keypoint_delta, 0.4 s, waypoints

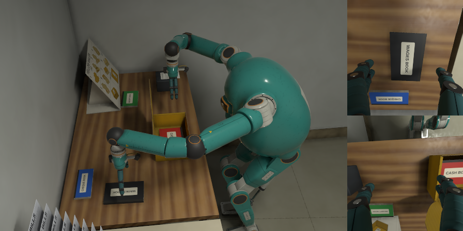R -32 1075 1589, 0 100 -1, 9 -1 -100, 126, tips 0 -75 145, 12 74 146, -12 74 147. L -243 1144 1029, 0 100 0, 5 0 -100, 126, tips 0 76 145, 12 -74 147, -12 -74 146. Base. Camera 1238, -2 62 78, 100 3 0

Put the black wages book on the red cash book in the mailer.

R500500500t500500500m500500500 L497580494499502502499499502t500500500i500500500m500500500 B500500500
